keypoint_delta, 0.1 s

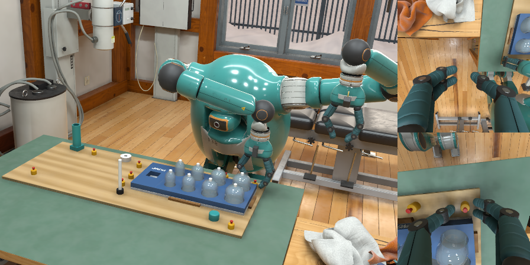R 219 659 1296, 0 100 0, 92 0 -38, 32, tips 0 -25 145, 12 25 146, -12 25 146. L 430 447 1192, 0 100 -1, -92 0 39, 24, tips 0 21 146, 12 -20 147, -12 -20 147. Base. Camera 690, 2 36 93, 100 -6 0

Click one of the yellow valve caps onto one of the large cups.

R500500500522500491477499509t500509497i500493498m500492498 L500500500496500502504500498t500500500i500500500m500500500 B500500500
